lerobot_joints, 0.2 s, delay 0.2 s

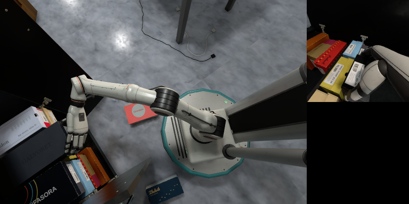R joints 26 41 66 39 100 148, 809 -83 613, 83 36 -43, -40 92 -1, 136, tips 23 -12 175, 31 155 172, 7 153 175, -17 157 167, -38 148 145. Torso joints 6. Base. Camera 351 45 1468, -2 -26 -97, -98 18 -3
{"j1.pos": 26.1, "j2.pos": 41.2, "j3.pos": 66.5, "j4.pos": 39.5, "j5.pos": 100.3, "j6.pos": 148.3, "grip.pos": 100, "thumb_x.pos": 23.4, "thumb_y.pos": -11.7, "thumb_z.pos": 174.8, "index_x.pos": 30.7, "index_y.pos": 155.2, "index_z.pos": 172.2, "middle_x.pos": 6.7, "middle_y.pos": 153.5, "middle_z.pos": 174.9, "ring_x.pos": -17.4, "ring_y.pos": 157.2, "ring_z.pos": 167.2, "little_x.pos": -38.4, "little_y.pos": 148.4, "little_z.pos": 144.8, "t1.pos": 6.4, "forward.pos": 0.0, "left.pos": 0.0, "turn_left.pos": 0.0}

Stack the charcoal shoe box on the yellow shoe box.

{"j1.pos": 26.2, "j2.pos": 41.5, "j3.pos": 67.5, "j4.pos": 40.0, "j5.pos": 99.9, "j6.pos": 147.1, "grip.pos": 95, "thumb_x.pos": 14.6, "thumb_y.pos": 12.3, "thumb_z.pos": 175.8, "index_x.pos": 29.3, "index_y.pos": 126.5, "index_z.pos": 179.1, "middle_x.pos": 6.0, "middle_y.pos": 142.4, "middle_z.pos": 175.9, "ring_x.pos": -16.7, "ring_y.pos": 147.1, "ring_z.pos": 170.8, "little_x.pos": -34.7, "little_y.pos": 149.1, "little_z.pos": 144.0, "t1.pos": 6.5, "forward.pos": 0.0, "left.pos": 0.0, "turn_left.pos": 0.0}
